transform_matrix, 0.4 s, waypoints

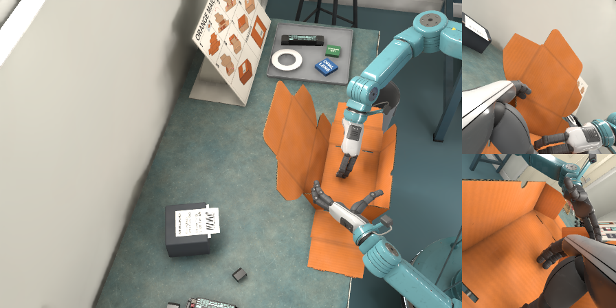R 531 -63 817, 17 2 -99, -1 100 2, 77, tips 14 0 124, 21 93 125, 4 92 125. L 516 79 911, -3 -100 -7, -99 2 11, 96, tips 15 35 108, 21 -128 109, 5 -130 109. Base. Camera 577 889 2114, 18 -57 -80, -97 -23 -5
right matrix: -0.986 -0.014 0.168 0.531 -0.011 1.000 0.019 -0.063 -0.169 0.017 -0.986 0.817; gripper: 0.077; thumb: 0.014 0.000 0.124; index: 0.021 0.093 0.125; middle: 0.004 0.092 0.125
left matrix: 0.104 -0.994 -0.029 0.516 -0.070 0.022 -0.997 0.079 0.992 0.106 -0.068 0.911; gripper: 0.096; thumb: 0.015 0.035 0.108; index: 0.021 -0.128 0.109; middle: 0.005 -0.130 0.109
base: 0.000 0.000 0.000

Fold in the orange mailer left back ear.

right matrix: -0.988 -0.016 0.157 0.530 -0.010 0.999 0.038 -0.065 -0.157 0.036 -0.987 0.803; gripper: 0.075; thumb: 0.015 0.002 0.125; index: 0.021 0.092 0.125
left matrix: 0.027 -0.999 -0.031 0.495 -0.071 0.029 -0.997 0.079 0.997 0.029 -0.070 0.902; index: 0.021 -0.129 0.108; middle: 0.004 -0.129 0.109
